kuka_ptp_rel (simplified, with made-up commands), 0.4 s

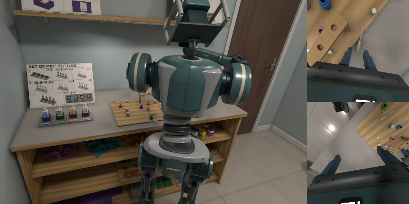R joints 92 14 -80 96 -87 100 -98, 416 3 256, 0 0 -100, 0 100 0, 110. L joints 67 16 -54 29 47 -101 -26, 574 310 48, -27 16 -95, 54 84 -1, 35. Torso joints 441. Base. Camera -767 36 663, 89 11 -44, 16 -98 8

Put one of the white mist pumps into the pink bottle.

R: PTP_REL {A1 0.01, A2 -0.06, A3 -0.01, A4 -0.05, A5 0.00, A6 0.01, A7 0.01}
L: PTP_REL {A1 0.11, A2 -0.16, A3 -0.07, A4 -0.53, A5 0.01, A6 0.26, A7 -0.24}
